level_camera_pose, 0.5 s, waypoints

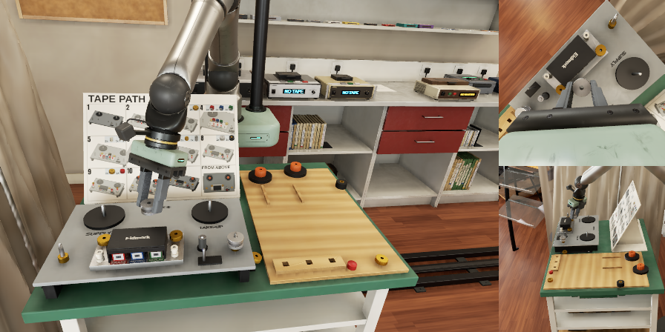R -183 377 553, -17 94 -30, -86 0 51, 32. Base. Camera 509, 2 45 89, 100 -5 0
R454594388483594470414500551032 B500500500

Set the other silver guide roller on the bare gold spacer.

R420595370481594470416500554022
